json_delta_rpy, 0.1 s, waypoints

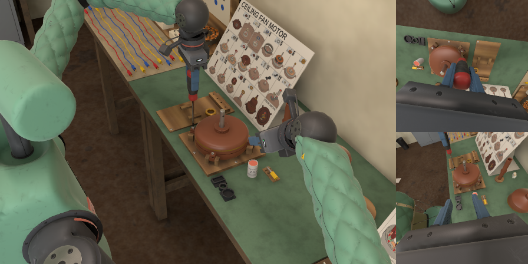R 576 -96 244, 2 77 -64, 100 -2 0, 46. L 549 221 218, -1 0 -100, 13 99 0, 29. Camera 59 -757 963, 35 68 -65, 89 -46 -1

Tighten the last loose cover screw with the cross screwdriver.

{"right": {"position": {"x": -1.0, "y": -1.0, "z": 0.3}, "rotation": {"roll": -0.2, "pitch": -0.1, "yaw": 0.1}}, "left": {"position": {"x": 0.1, "y": -1.3, "z": 1.2}, "rotation": {"roll": 0.2, "pitch": 0.3, "yaw": 16.6}, "grip": 0.00}}
